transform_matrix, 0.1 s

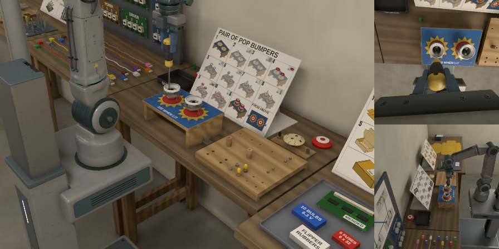R 397 70 265, -3 0 -100, 12 -99 -1, 31. Base. Camera -474 -1010 821, 56 63 -53, 75 -66 1
matrix: 0.993 0.118 -0.027 0.397 0.118 -0.993 0.002 0.070 -0.026 -0.005 -1.000 0.265; gripper: 0.031
base: 0.000 0.000 0.000

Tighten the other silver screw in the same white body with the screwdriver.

matrix: 0.926 -0.378 -0.020 0.396 -0.377 -0.926 0.023 0.070 -0.027 -0.014 -1.000 0.264; gripper: 0.021
